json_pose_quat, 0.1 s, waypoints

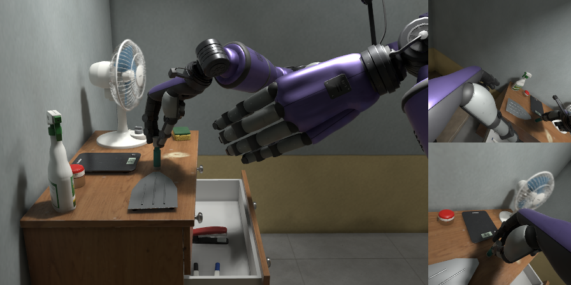R 1023 -269 426, 20 5 -98, 63 -77 9, 11, tips 27 64 217, 43 101 220, 10 102 218, -17 76 97, -39 74 88. L 750 180 630, 43 -75 -50, -80 -57 17, 168, tips 26 18 216, 37 -182 218, 7 -183 219, -22 -184 213, -49 -181 180. Camera 869 1064 858, -2 -95 -32, -100 2 1
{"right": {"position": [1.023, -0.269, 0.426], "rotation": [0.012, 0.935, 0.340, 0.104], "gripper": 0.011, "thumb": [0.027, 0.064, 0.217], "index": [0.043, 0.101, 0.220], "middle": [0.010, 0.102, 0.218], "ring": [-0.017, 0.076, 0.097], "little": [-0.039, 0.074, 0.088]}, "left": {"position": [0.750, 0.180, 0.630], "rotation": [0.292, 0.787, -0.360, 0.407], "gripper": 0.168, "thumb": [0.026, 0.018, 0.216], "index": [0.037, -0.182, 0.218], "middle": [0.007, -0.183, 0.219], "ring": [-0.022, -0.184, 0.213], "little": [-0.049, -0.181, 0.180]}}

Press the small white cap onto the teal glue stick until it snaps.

{"right": {"position": [1.024, -0.267, 0.425], "rotation": [0.011, 0.935, 0.339, 0.102], "gripper": 0.000, "thumb": [0.030, 0.094, 0.206], "index": [0.039, 0.085, 0.214], "middle": [0.010, 0.087, 0.211], "ring": [-0.018, 0.076, 0.096]}, "left": {"position": [0.751, 0.179, 0.629]}}
